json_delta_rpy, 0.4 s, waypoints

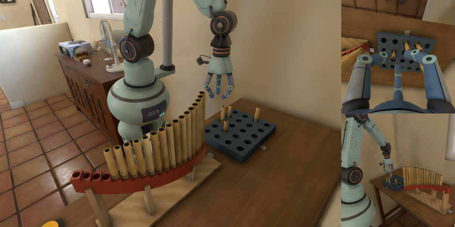R 346 127 180, 0 -2 -100, 34 94 -2, 32, tips 0 -24 146, 21 12 146, -21 12 147. Base. Camera 780 -421 520, -69 50 -52, 62 79 -7

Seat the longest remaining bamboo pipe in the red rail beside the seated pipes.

{"arm": {"position": {"x": 4.7, "y": 34.5, "z": -48.2}, "rotation": {"roll": 0.5, "pitch": -0.1, "yaw": 0.0}, "thumb": {"thumb_x": 0.0, "thumb_y": -0.1, "thumb_z": 0.0}, "index": {"index_x": 0.3, "index_y": 0.2, "index_z": 0.1}, "middle": {"middle_x": 0.0, "middle_y": 0.1, "middle_z": 0.0}}}
